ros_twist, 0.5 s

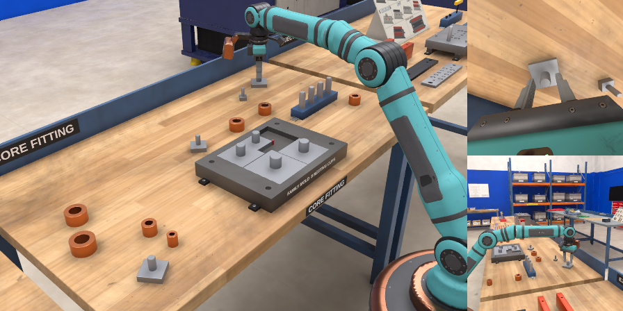R 971 -181 909, 0 0 -100, -64 77 0, 41. Camera -150 1231 1619, 57 -64 -51, -75 -66 -2

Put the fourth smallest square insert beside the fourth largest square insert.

twist: {linear: {x: -0.003, y: 0.002, z: 0.008}, angular: {x: 0.00, y: 0.00, z: 0.01}}
gripper: {position: 0.001}
